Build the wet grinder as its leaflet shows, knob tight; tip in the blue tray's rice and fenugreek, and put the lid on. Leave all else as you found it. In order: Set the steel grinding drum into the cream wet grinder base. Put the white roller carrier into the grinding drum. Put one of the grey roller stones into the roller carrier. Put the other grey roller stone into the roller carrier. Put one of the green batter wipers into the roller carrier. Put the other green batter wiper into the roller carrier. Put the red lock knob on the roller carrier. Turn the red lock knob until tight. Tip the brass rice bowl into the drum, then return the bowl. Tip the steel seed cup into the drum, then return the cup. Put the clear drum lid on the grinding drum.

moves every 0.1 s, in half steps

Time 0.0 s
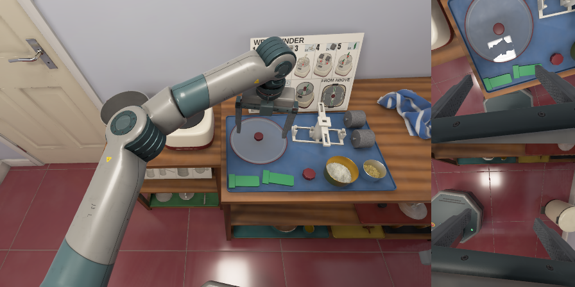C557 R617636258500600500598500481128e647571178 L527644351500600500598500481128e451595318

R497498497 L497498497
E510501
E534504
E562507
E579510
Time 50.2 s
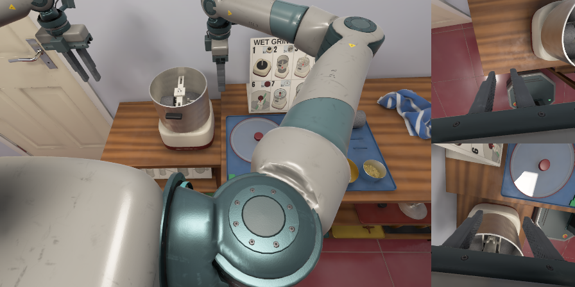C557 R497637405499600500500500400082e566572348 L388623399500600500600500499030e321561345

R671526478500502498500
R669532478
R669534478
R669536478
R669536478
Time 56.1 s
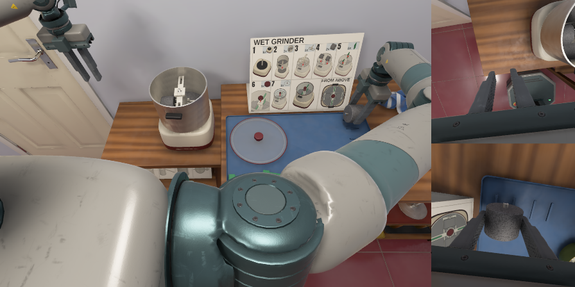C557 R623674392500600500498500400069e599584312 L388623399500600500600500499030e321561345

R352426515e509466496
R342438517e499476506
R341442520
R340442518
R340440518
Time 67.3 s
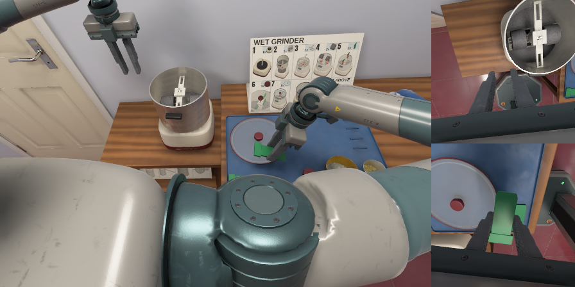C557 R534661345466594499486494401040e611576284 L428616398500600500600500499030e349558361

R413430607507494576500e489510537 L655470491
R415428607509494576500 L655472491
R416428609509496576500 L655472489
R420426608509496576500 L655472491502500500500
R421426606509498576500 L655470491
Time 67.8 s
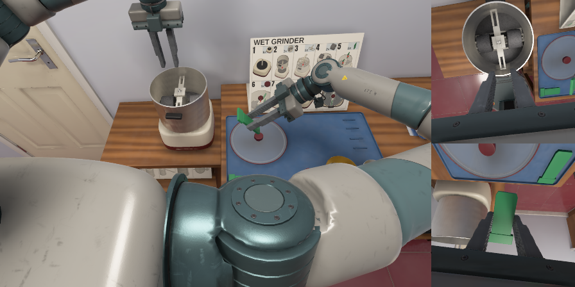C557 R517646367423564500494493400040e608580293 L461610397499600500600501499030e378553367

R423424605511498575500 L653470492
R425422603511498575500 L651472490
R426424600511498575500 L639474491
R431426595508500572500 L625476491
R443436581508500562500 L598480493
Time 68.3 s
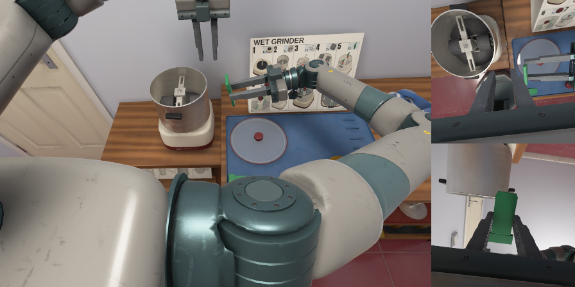C557 R504633387402522500499497400040e597597308 L488606395499600499600501499030e410549365

R455450562505502548500 L572484494
R471468536504502530500 L542490496
hold
R493492504
hold
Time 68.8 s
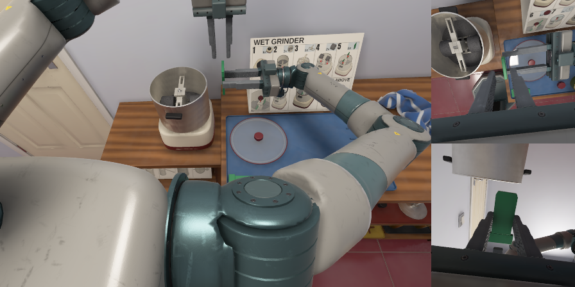C557 R498627395400500502498499400040e589606314 L498604395500600500600500499030e420548362

hold
L502520498500500498496
L504542497
L502556498
L500556498
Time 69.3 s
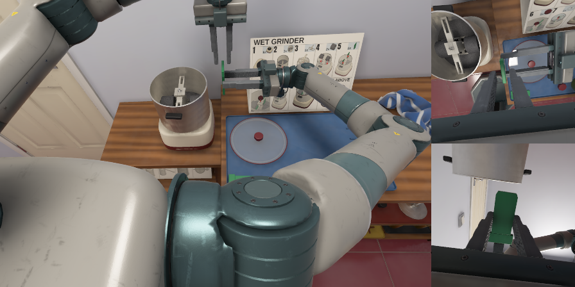C557 R498627395400500502498499400040e589606314 L499610395500600500600500499026e420551362

L498550498
L497542496
L497528496
hold
hold
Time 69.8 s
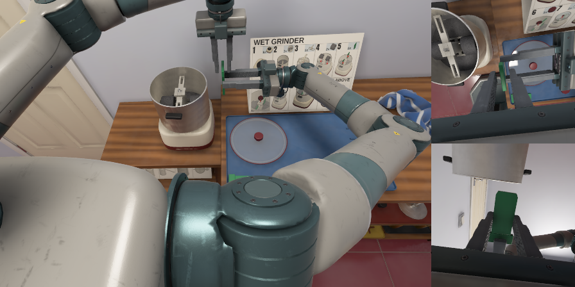C557 R498627395400500502498499400040e589606314 L499617395500600500600500499026e420556363

L497500496500502500474
hold
hold
L497498496500500500500
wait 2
R498496498500500500516
hold
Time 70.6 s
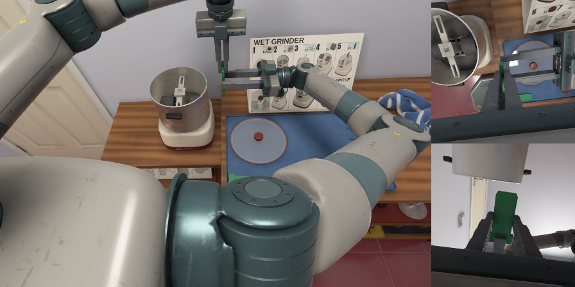C557 R498627395400500502498499400045e589606314 L499618395500600500600500498007e420556363

hold
L498498498
R502498498 L494498501
R524498497e501492504 L476498515
R550500494502500498500 L455498529
R570512482500500490500 L432498548
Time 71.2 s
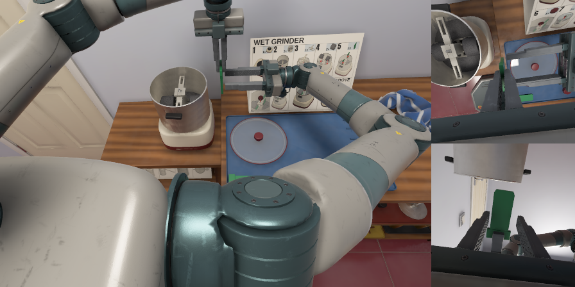C557 R502627395400500502498499400056e590605314 L496618397500600500600500498007e418556364

R570528464500500478500 L418498559
R548554433499500455500 L409498565500498500500
R525576409500500437500 L407498567
R505592391499498423500 L405496568
R499596384498500419500 L405496568
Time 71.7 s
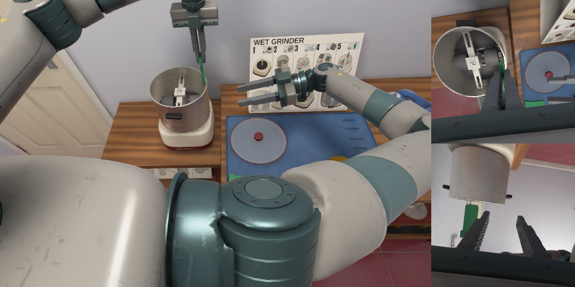C557 R511638382405531502498499400056e601594303 L479618411500600499600500499007e406556366

R501598384498500417500 L405498568
R504596385498500419500 L407500567
R506592389498500421500e516442491 L413504564502498500500
R507586391499500423500 L422508556
R509584390499500423500 L439522543
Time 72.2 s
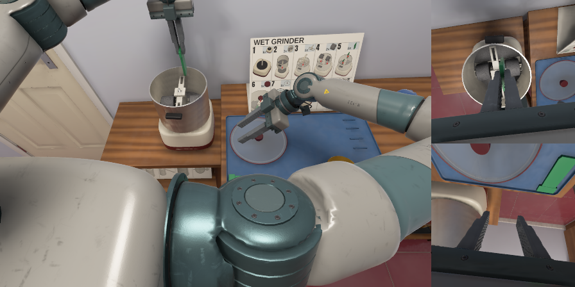C557 R511659359437577501497499400056e607581296 L461618425501600500600499500007e397557367

R511584390498500421500 L457538529
R511582392498500421500 L476552515
R513576400501500422500 L487556507
R512562416501502434500 L496544501
R509548433502502447500
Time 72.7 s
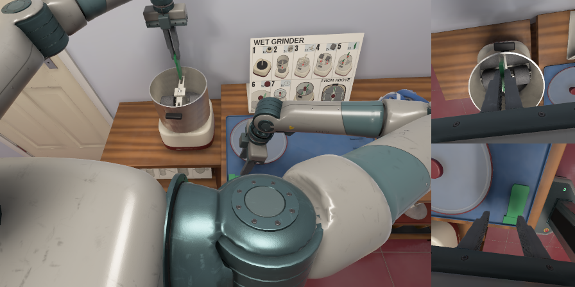C557 R514674338480598500497499400056e600586308 L456627429500600500600500500007e396562368

R505528456501502465500
R501514475
hold
L497498496
L497498496
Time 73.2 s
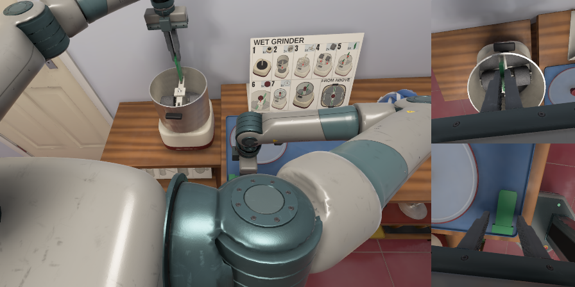C557 R515679332500600500496500400056e595592315 L456629429500600500600500500007e396563368

hold
hold
R498514498 L497500496500500502500
R496530499 L497502495
R496542499e491516506 L497508496
R498542498 L497514496
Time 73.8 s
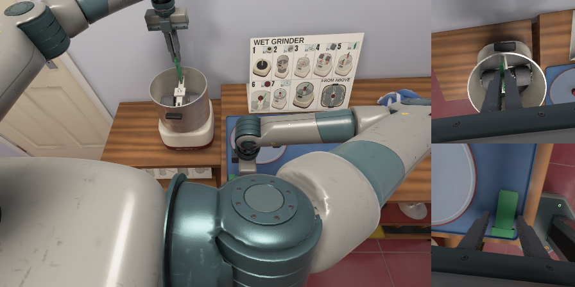C557 R514683332500600500496500400056e594594315 L456630429499600500600501500007e396563368

R498538498 L497518496
R498534498 L497520496
R498522498
R498510498500500500500
hold
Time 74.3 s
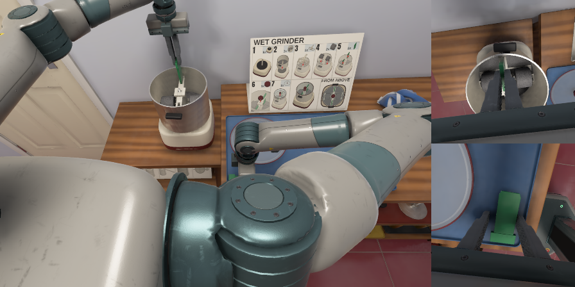C557 R514690332500600500496500400056e593596315 L456633429499600500600501500007e396565368

R498498498500500500460 L497498496
R498498498500500500460
R498500498500500500460
hold
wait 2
R500472498 L497518496
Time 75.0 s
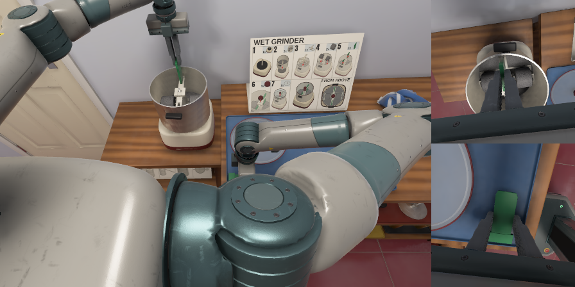C557 R514690332500600500496500400040e593596315 L456633429499600500600501500007e396565368

R498442498 L497538496
R498400502 L497560496
R496374509498500502500 L497568496
R488378531500498520500e533424479 L497564496
R478396553500498541500 L498554498
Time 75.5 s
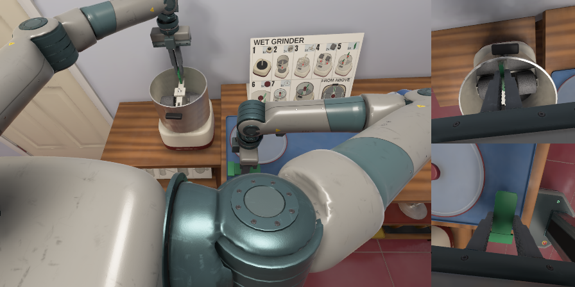C557 R513670335494600500497500400040e596587315 L456646429500600500600500500007e396571368

R473418577500498561500 L498542498
R467428592502500571500 L497532496
R467430602503500575500 L499530496
R466430607505500576500 L497526496500500500519
R467430609505502576500 L498518498
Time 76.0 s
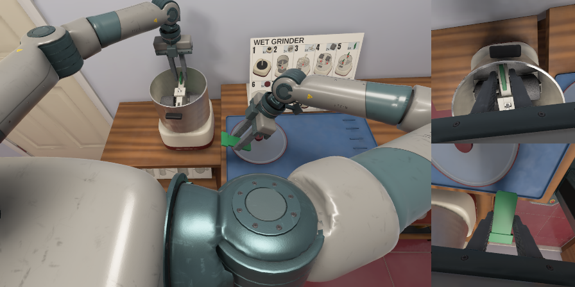C557 R507655353448585499499498400040e605579301 L456653429499600500600501500026e397576367

R469428608505502576500
R473428607503502575500 L497502496
R474424607503502575500 L497494496
R474424605503502577500 L497470496
R474422605505502576500 L499436496
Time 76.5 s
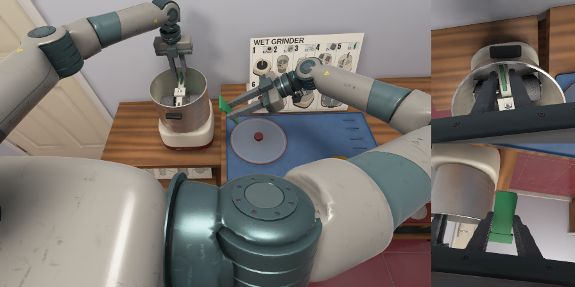C557 R502642373415552500499498400040e603587302 L456653429499600500600501500026e397576367

R475424601505502575500 L510394488
R478424596502500573500e436586560 L525366475500500500503
R484434581502500563500 L552360453
R488446564502500551500 L575366434
R491466538502502532500 L590376421
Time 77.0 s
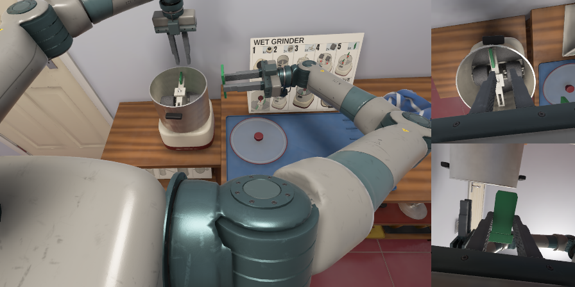C557 R499627394400505500500500400040e592602313 L465626422499600501600501500029e398562368

L597380415500502498500
L600386411
L604396410
L604420410498502500500
L603448412
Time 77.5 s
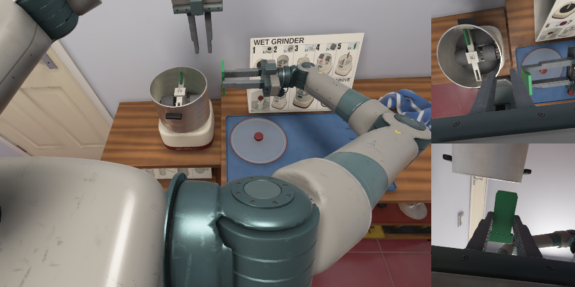C557 R498626395400500501499500400040e590605314 L487605404500600500600500499029e410549365

L589472423
L567488440
L539494462
hold
hold
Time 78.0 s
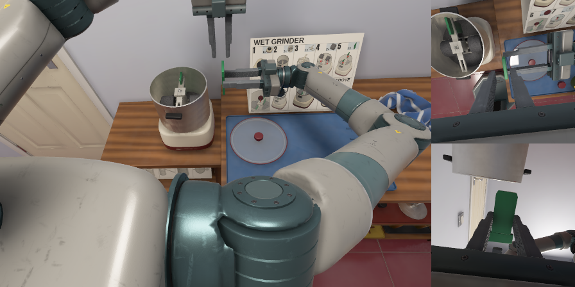C557 R498626395400500501499500400040e590605315 L498603395499600500600501499029e420547362

hold
hold
hold
L501522496502500500497
L504544497
L504560497
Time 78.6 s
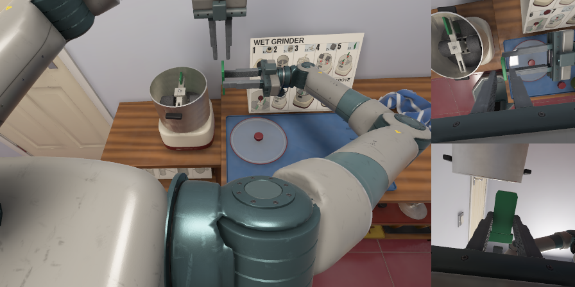C557 R498626395400500501499500400040e590605314 L499606395500600500600500498026e420549362

L502558498
L500552498500500498500
L497544496
L495528497
L497514496
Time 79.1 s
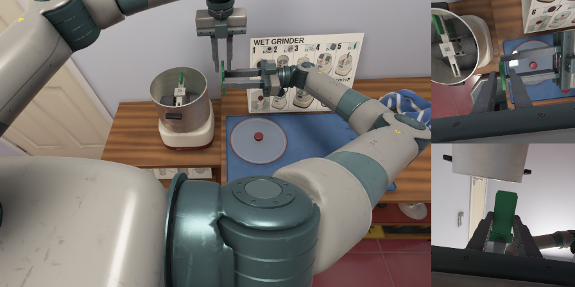C557 R498626395400500501499500400040e590605314 L499617395500600500600500498026e420555363

hold
L497500496500500500474
hold
hold
L498498498
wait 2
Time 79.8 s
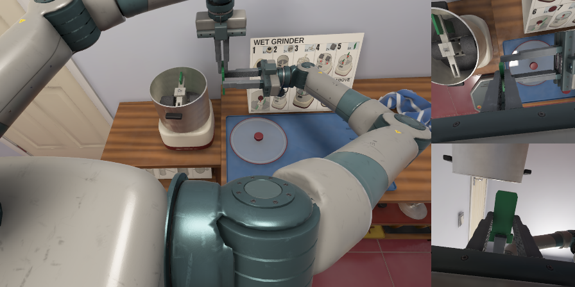C557 R499626395400500501499500400040e590605314 L499618395500600500600500498007e420556363

hold
R497498496500498500516
hold
R498498498
hold
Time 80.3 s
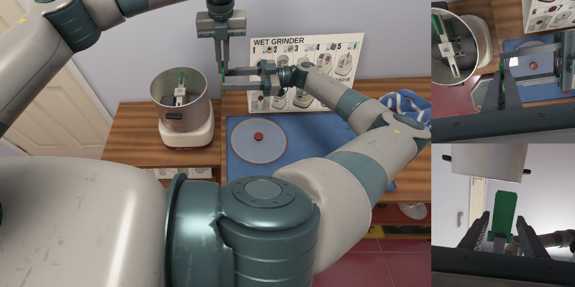C557 R498626395400500501499500400056e589605315 L499618395500600500600500498007e420556363

R512496498 L483498495
R536496497 L458498494
R566502491501500496500 L429498494
R586512483506500489500 L407496492
R594530461513498475500 L392496491
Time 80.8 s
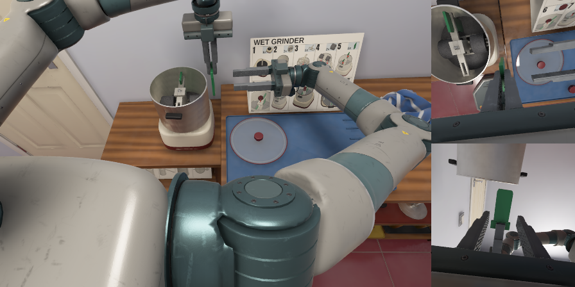C557 R509628394400503501499502400056e592604313 L488618394500600501600500498007e409556366

R593552436524496456500 L387496488498498500500
R589570417533492440503e562432433 L385498488
R589580407535488432500 L385498488
R591582402536484427500 L390502489
R591584402535482428500 L396510492
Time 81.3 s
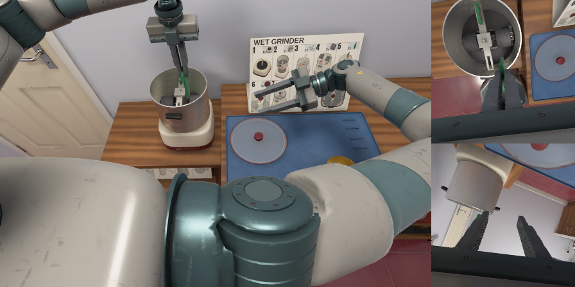C557 R528643377410544500511522403059e604591298 L466618393501600500600499499007e385556368

R593582402532478426500 L415524493
R595582404530474427500 L442538493
R597580403528472427500 L467550496
R599578403524468428500 L485556497
R601576402520466429500 L493548497
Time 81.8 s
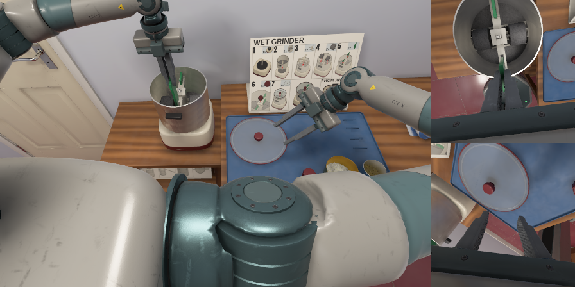C557 R548660357444583500542528414059e612579281 L456627392500600500600500499007e374561367

R601574402516464427500
R599570405515464430500 L498510498
R596566409511464431500
R586558420508466439500
R571544435506472450500
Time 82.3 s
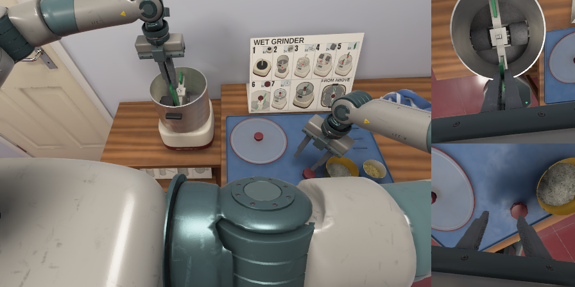C557 R568674339488599499571508430059e614573271 L456630392500600500600500499007e374563367

R548530454503480465500
R526514475502490479500
hold
hold
hold
hold
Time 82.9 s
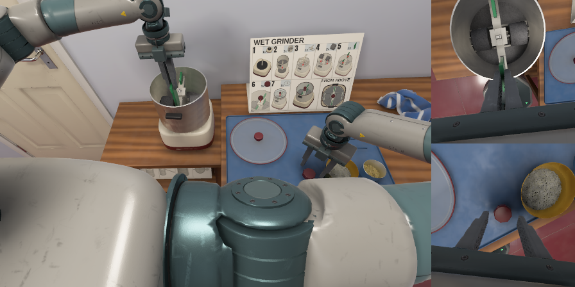C557 R573677335500600500576500435059e614573270 L456630392500600500600500499007e374563367

R498514498500500500497 L498500498500498500500
R498532498 L498502498
R498544498 L498508498
R498542498 L498514498
R498538498 L498518498
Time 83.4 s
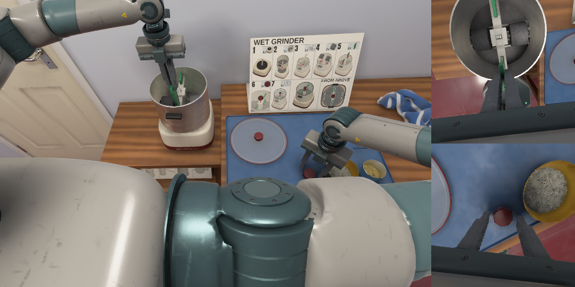C557 R573682335500600500576500435056e614576272 L456631392500600500600500500007e374564367

R497534496 L498518498
R500524498 L498512498
hold
hold
R498498498500500500460
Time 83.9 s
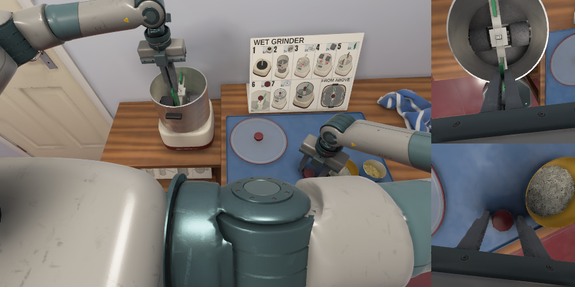C557 R573688335500600500576500435056e613578273 L456634392500600500600500500007e374566367

R498498498500500500460
R498498498500500500460
hold
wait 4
L497518496
L497540496
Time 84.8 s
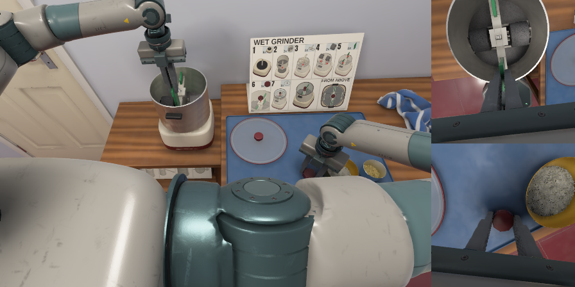C557 R573688335500600500576500435041e613578273 L456635392500600500600500500007e374566367

L497560496
L498568498
L498562498
R498492498 L498554498
R498468498 L498542498
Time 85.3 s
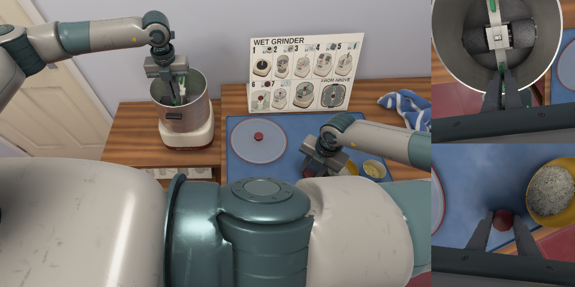C557 R573688335500600500576500435041e613578273 L456648392500600500600500500007e375574367

R494438501 L498536498
R480402510500496500500 L497530496
R458382523500490500500 L497526496500500500519
R424390546500478500500e490504553 L498518498
R393412566498470498500
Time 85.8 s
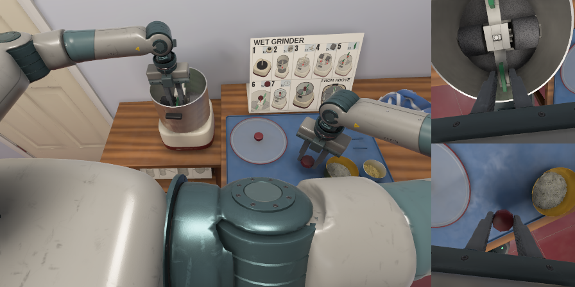C557 R565669339500600500580500440041e614574273 L456654392500600499600500500026e375578367

R373432580498464498500
R364440586500462500500 L498496498
R362442587500462500500 L498474498
R362442585500462500500 L495444497
R362442585500462500500 L485408497
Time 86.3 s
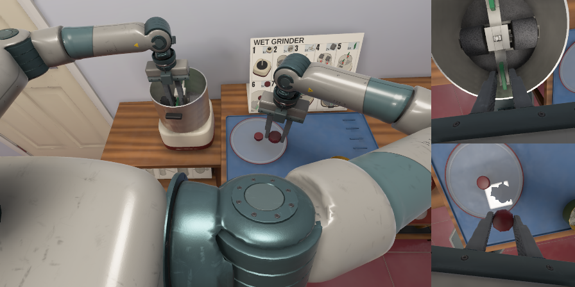C557 R538657357500600499593500464041e605583301 L456649392500600500600500500026e375576367

R362442585500462500500e414516650 L465388501
R362442587502462500500 L425396505
R362442587502462500500 L389418508500500500503
R360442585502462500500 L361442509
R360444585500462500500 L349452512500502500500
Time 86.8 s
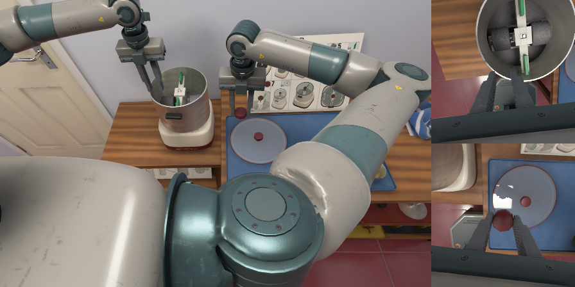C557 R513647374500600499599499488041e585585330 L441633394500600500600500500029e360565365

R360448587502462500500 L347456512
R360454587502462502500 L349456512
R358466587502462502500 L349462510
R358478587502462502500 L349466512e397480445
R357488590502460500500e348484577 L359476510
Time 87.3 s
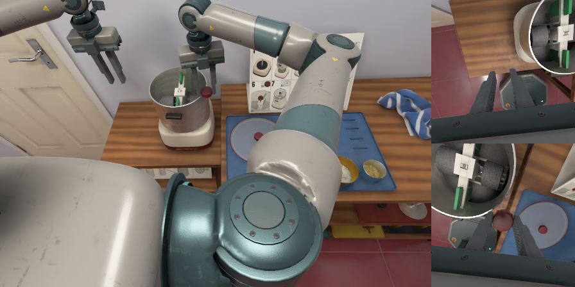C557 R484638392500600499599500515041e557582352 L410625397500600500600500499029e335561354

R359496589502460500500 L371484509e420490449
R370500583502462502500 L397490506e441502461
R390510571502466502500 L422496505e457508470
R423522552504476501500 L454496503
R453534532
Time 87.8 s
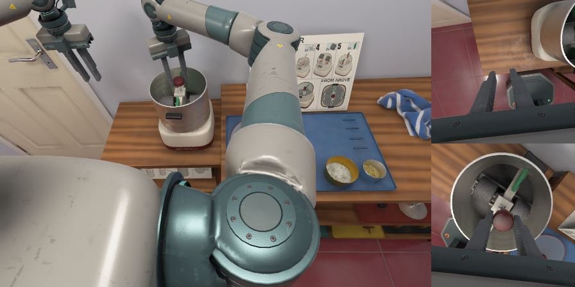C557 R458639409501600498592500540041e529579363 L388623399501600500600499499029e322560346

R480532514
R495518505
hold
L501498496500502500500
hold
